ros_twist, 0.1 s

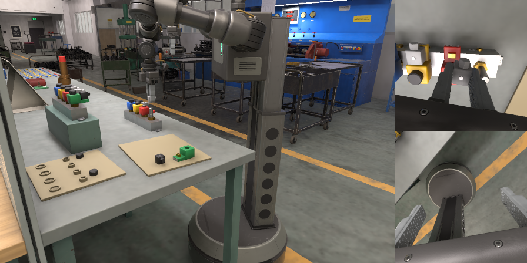R 334 -195 1163, 0 0 -100, 0 -100 0, 110. L 446 54 977, 0 1 -100, -37 93 0, 23. Base. Camera 394 1306 1253, -12 -94 -33, -99 13 0

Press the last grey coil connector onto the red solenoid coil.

right_twist: {linear: {x: 0.000, y: 0.000, z: 0.000}, angular: {x: 0.00, y: 0.00, z: 0.00}}
right_gripper: {position: 0.110}
left_twist: {linear: {x: 0.007, y: -0.037, z: -0.008}, angular: {x: -0.04, y: 0.00, z: 0.41}}
left_gripper: {position: 0.000}
cmd_vel: {linear: {x: 0.000, y: 0.000}, angular: {z: 0.00}}
